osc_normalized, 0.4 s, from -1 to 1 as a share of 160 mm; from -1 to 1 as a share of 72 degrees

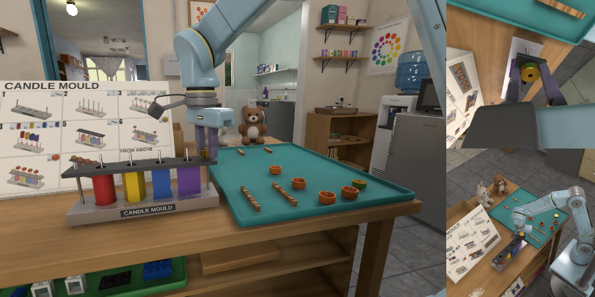R 418 258 115, 0 0 -100, -88 -48 0, 29. Base. Camera -26 321 232, 94 -23 -25, -24 -97 -1

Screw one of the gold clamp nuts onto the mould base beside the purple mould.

[0.003, -0.070, -0.001, -0.001, 0.003, -0.635, 0.33, 0.000, 0.000, 0.000]
